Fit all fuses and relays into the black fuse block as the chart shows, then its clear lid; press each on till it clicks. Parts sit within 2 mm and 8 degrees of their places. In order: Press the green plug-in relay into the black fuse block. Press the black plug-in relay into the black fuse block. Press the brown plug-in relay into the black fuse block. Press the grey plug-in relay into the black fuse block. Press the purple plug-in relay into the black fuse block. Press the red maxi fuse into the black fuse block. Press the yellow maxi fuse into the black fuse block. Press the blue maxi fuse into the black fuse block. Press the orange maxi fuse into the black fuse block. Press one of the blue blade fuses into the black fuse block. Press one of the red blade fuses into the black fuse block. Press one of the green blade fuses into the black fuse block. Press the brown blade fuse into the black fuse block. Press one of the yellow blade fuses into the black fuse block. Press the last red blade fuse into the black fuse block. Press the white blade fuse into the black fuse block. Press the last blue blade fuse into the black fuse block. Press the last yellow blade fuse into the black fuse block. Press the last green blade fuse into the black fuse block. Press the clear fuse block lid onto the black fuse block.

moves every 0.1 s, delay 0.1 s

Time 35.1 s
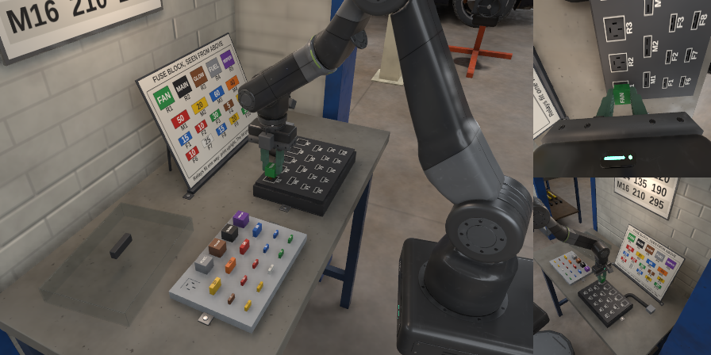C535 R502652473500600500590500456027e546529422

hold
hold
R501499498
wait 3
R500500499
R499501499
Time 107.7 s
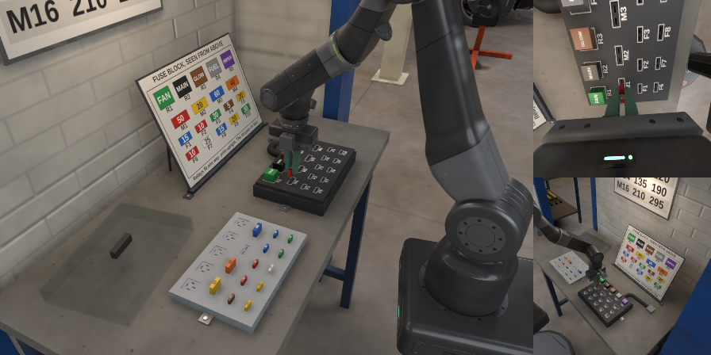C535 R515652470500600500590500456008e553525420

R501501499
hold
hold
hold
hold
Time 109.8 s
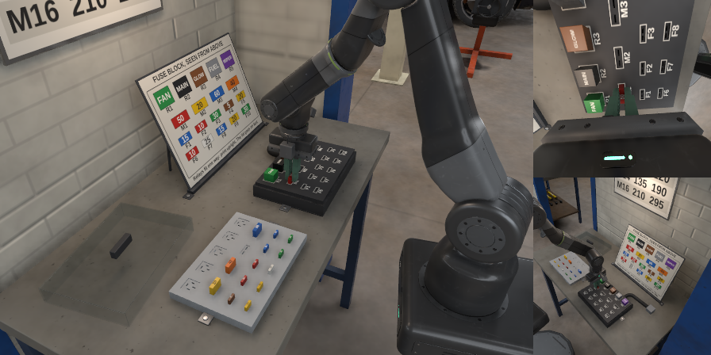C535 R514657470500600500590500456008e550527422

R501498499
hold
R501498499500500500513
hold
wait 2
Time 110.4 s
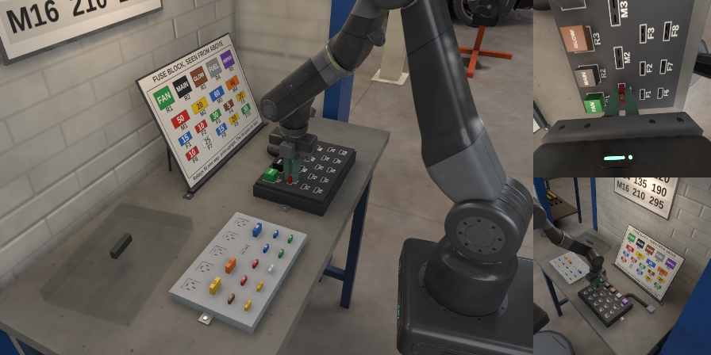C535 R514657470500600500590500456021e550527422

R500498498
R499492496
R497486491
R490489477
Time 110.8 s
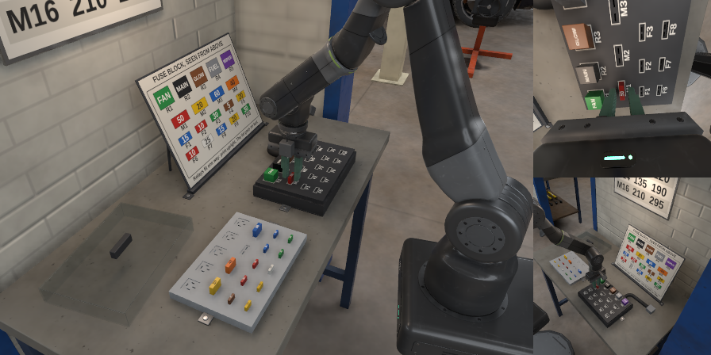C535 R514653468500600500590500456021e552525420

R483495463
R478498456
R477499454
R478500453
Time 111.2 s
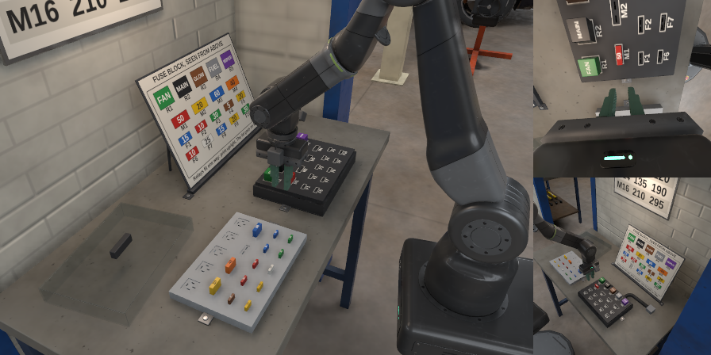C535 R504652448501600501590500456021e550523410

R478499453
R478499454
R478500454
R478500454
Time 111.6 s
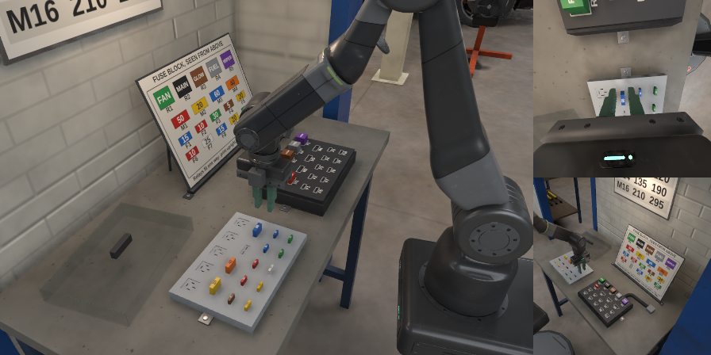C535 R495652430501600501590500456021e547523400

R477499454
R477499454
R478500454
R478501454
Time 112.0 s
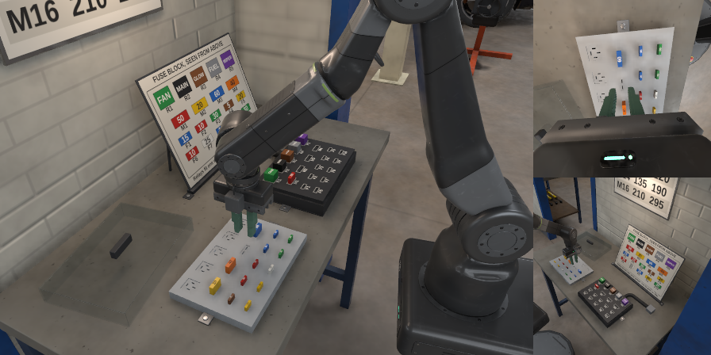C535 R485652410500600501590500456021e543524390

R478501454
R480504457
R482508462499500501500
R487515473
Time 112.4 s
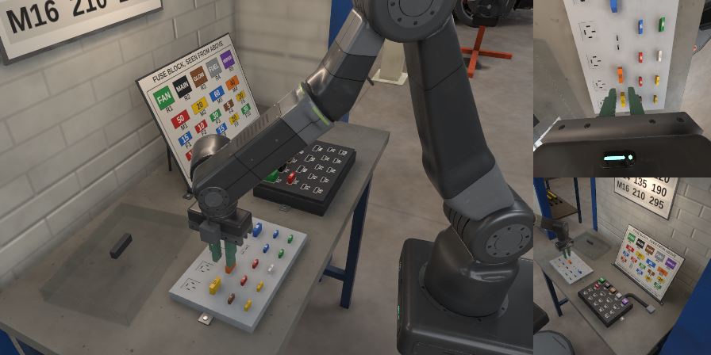C535 R475655390500600501590500456021e537528382

R493520485
R497518494
R500514499
R502507501
